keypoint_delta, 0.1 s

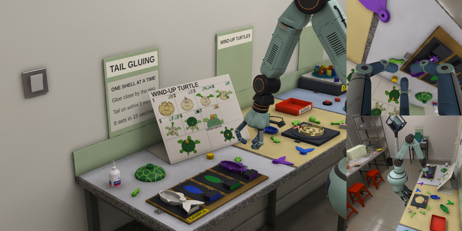R 272 732 1659, -19 98 10, -67 -5 -74, 30, tips 0 -23 133, 20 11 133, -20 12 132. Base. Camera 823, -1 34 94, 100 3 0

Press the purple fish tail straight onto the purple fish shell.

R530517517511500500521505491t500500500i501500500m500500500
